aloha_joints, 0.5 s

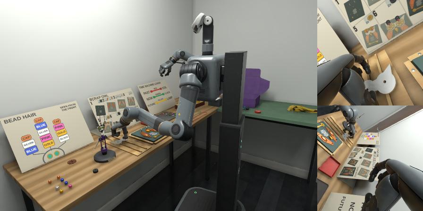R joints 0 73 21 132 93 -68 -37, 497 -293 1156, 41 -8 -91, 37 93 9, 14, tips 18 25 107, 26 68 109, 6 43 75, -13 40 66. L joints -7 30 -15 112 11 -60 27, 519 288 836, 4 -1 -100, -100 -3 -4, 25, tips 17 -18 108, 27 -75 109, 6 -44 75, -13 -40 66. Torso joints 710. Base. Camera -272 1169 1378, 47 -84 -28, -88 -48 -4
[-0.114, 0.526, -0.265, 1.961, 0.189, -1.052, 0.476, 0.26, 0.017, -0.018, 0.108, 0.027, -0.075, 0.109, 0.006, -0.044, 0.075, -0.013, -0.040, 0.066, -0.007, 1.281, 0.369, 2.305, 1.630, -1.194, -0.639, 0.15, 0.018, 0.025, 0.107, 0.026, 0.068, 0.109, 0.006, 0.043, 0.075, -0.013, 0.040, 0.066, 0.710, 0.000, 0.000, 0.000]

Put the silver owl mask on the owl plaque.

[-0.115, 0.503, -0.285, 1.887, 0.161, -0.984, 0.476, 0.26, 0.017, -0.017, 0.108, 0.027, -0.075, 0.109, 0.006, -0.044, 0.075, -0.013, -0.040, 0.066, -0.007, 1.281, 0.369, 2.305, 1.630, -1.194, -0.639, 0.15, 0.018, 0.024, 0.107, 0.026, 0.068, 0.108, 0.006, 0.044, 0.074, -0.013, 0.040, 0.066, 0.710, 0.000, 0.000, 0.000]
